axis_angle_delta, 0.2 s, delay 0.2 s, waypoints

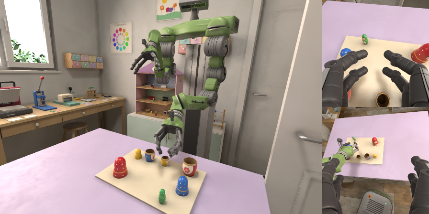R 441 -24 428, 56 34 -75, 36 -92 -14, 126, tips 18 -74 147, 18 74 147, -18 74 147, -18 -74 147. L 595 278 118, 72 28 -64, 36 -93 0, 29, tips 18 23 147, 18 -22 147, -18 -23 147, -18 22 147. Base. Camera 1012 628 426, -71 -66 -24, -68 73 4

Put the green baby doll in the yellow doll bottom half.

right position: 0.0 0.0 0.0; rotation: -0.83 0.55 0.02 0.5
left position: 6.8 6.1 -0.7; rotation: 0.27 -0.62 0.74 2.6; gripper: 2.9; thumb: 0.0 0.0 0.0; index: 0.0 0.0 0.0; middle: 0.0 0.0 0.0; ring: 0.0 0.0 0.0
base: 0.0 0.1 0.0
